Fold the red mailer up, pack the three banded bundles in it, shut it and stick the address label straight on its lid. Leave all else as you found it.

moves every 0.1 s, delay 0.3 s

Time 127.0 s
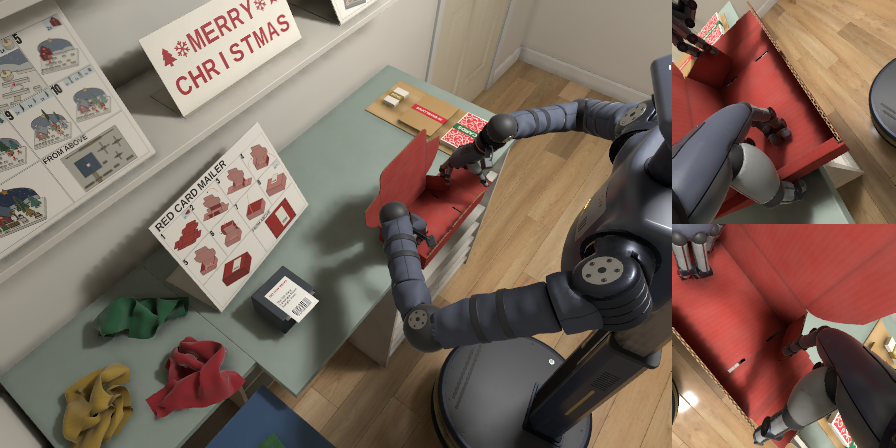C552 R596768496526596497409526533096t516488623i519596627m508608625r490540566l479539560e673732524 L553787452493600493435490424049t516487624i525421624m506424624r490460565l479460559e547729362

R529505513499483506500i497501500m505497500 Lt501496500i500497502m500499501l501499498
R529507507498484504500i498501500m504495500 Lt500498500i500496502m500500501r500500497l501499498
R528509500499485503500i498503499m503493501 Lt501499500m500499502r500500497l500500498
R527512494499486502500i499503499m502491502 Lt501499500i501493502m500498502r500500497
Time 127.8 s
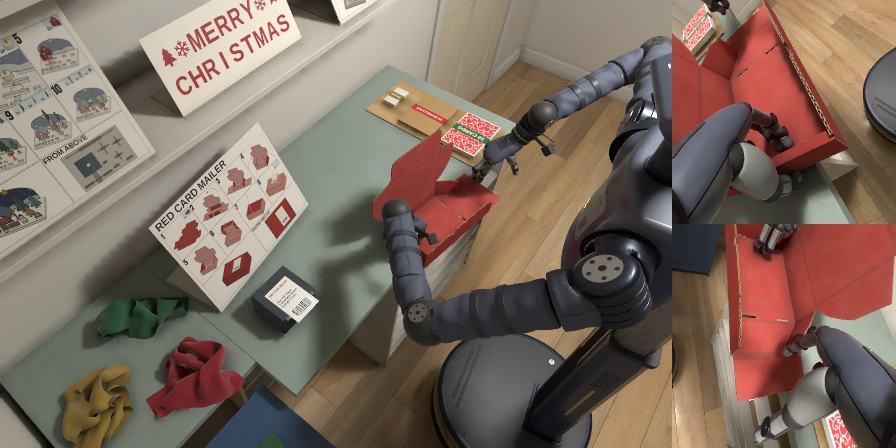C552 R621773504512599503402512483096t516488623i518595627m513607625r490540566l479539560e706689531 L553790453490599489435485425029t515477624i523435624m506432624r490458560l479459553e547729365

R514508493499492500500m497500500 Lm500498501
R504503498 Lt500500501l500500502
R500500500 Li501496501r500500502
Lt500504501i501492502m500495502
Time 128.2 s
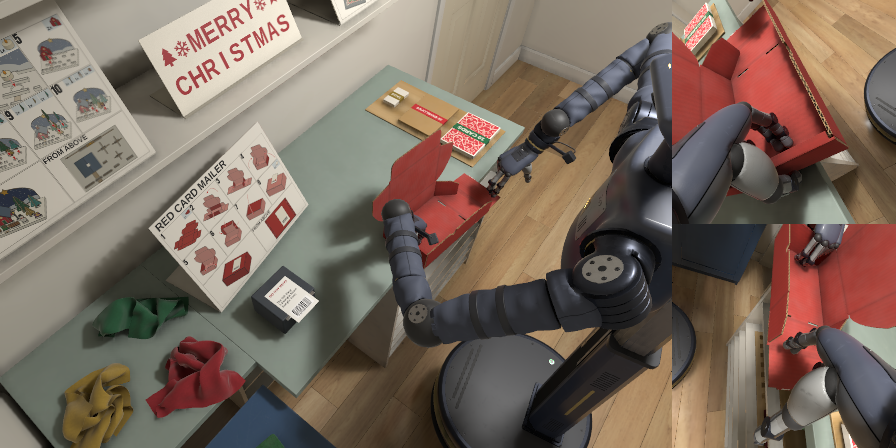C552 R631778499510599505407511464096t516488623i523605624m508606625r490540566l479539560e707679531 L553790453490599489436485425029t515477624i523434624m506432624r490459562l479461556e547729364

Lt500507500i501487502m500490501l501500501
Lt500503500i501490502m500493502r500501503l501501502
Lt500505500i501485502m500489502l500500502
Li501484502m500490502l500500502
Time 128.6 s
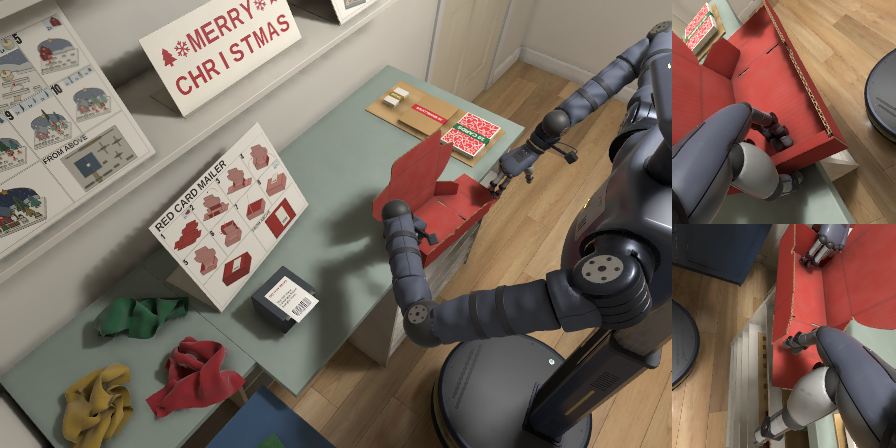C552 R632778498510599504408511463096t516488623i524606624m506606625r490540566l479539560e707679531 L553790453490599489436485425032t515479625i523434624m506431624r490459564l478460557e547729364

Li501483501m500489501l500500502
Li501483501m500490502r499501502l500500501
Li501483500m500491501
Li501484500m500492501
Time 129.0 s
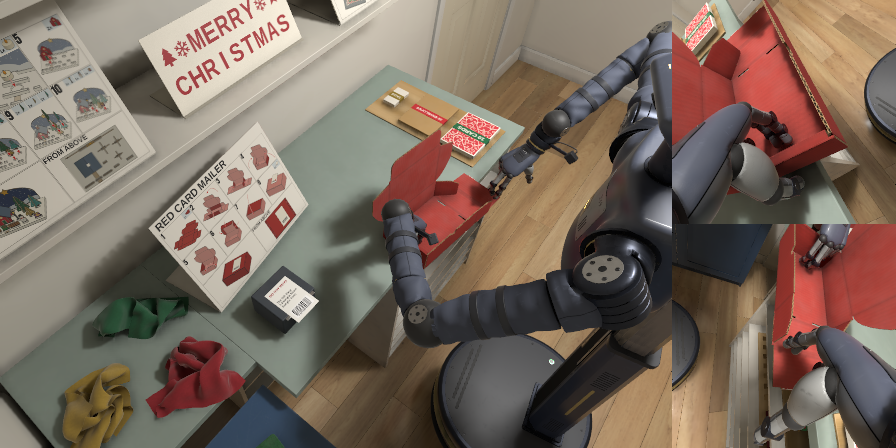C552 R632778498510599504407511464096t516488623i524606624m506606625r490540566l479539560e707679531 L553789452489599489436485425043t515485625i523429625m506424625r490459566l479461559e547728364

Li501485500
Li501486501
Lm501495502r500502501
hold
